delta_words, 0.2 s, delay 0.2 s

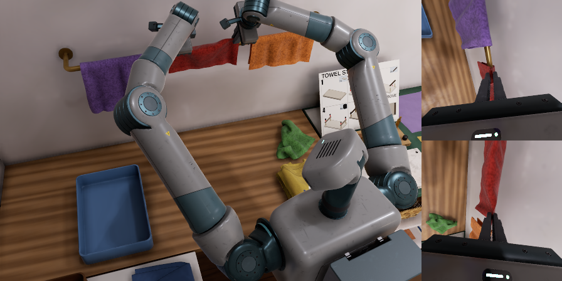R 88 761 1203, -16 78 60, -20 -62 76, 5. L -117 763 1147, -16 78 60, -20 -62 76, 9. Base. Camera 2099, 0 73 68, 100 0 0

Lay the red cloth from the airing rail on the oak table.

R right 12 up 57 near 46 tipnear 4 tipright 1 close 1 L right 12 up 58 near 44 tipnear 4 tipright 1 close 2 B500500500
